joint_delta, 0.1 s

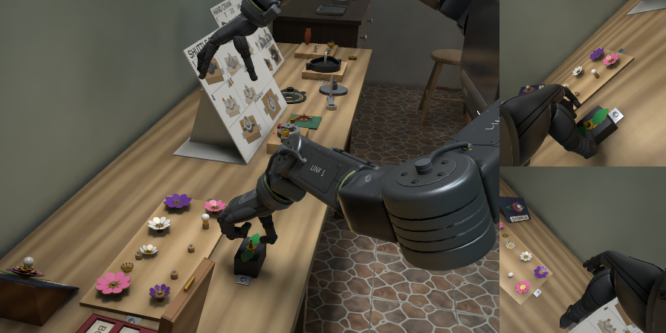R joints 119 26 -112 100 77 -67 78, 566 -56 270, 0 0 -100, 100 0 0, 81, tips 13 -10 103, 18 89 104, 3 90 105, -11 90 102, -24 88 86. L joints 72 56 -96 118 37 -57 70, 492 167 48, -2 -5 -100, -99 17 1, 28, tips 13 -12 92, 13 -69 93, 5 -36 62, -9 -34 55, -18 -33 50. Torso joints 707. Base. Camera 375 938 582, 13 -88 -45, -99 -15 1

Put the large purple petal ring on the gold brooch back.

R500500500499500500499500 L532437505428568525414509t500506503i500495503m500500501r500500500l501500499 B500500500
